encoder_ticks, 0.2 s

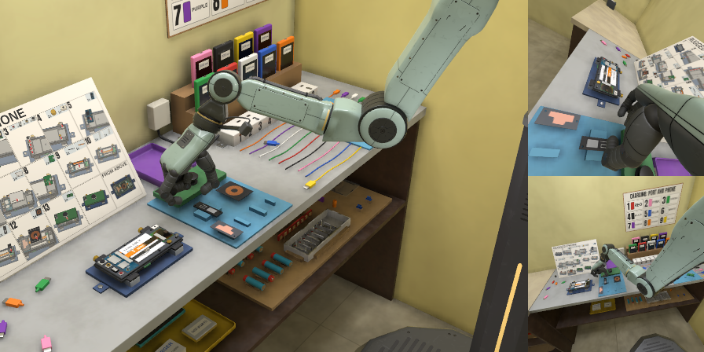R joints -26 18 87 22 -80 -40, 549 323 52, -5 -6 -100, 39 92 -8, 28, tips 22 24 129, 22 89 131, 8 52 90, -13 48 79. Torso joints 682. Camera -282 1248 874, 48 -70 -52, -82 -57 1
1756,2251,3034,2296,1134,1596,28,22,24,129,22,89,131,8,52,90,-13,48,79,682

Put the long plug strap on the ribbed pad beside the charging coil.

1706,2243,3048,2224,1187,1734,28,22,23,129,22,89,130,8,52,90,-13,48,79,682
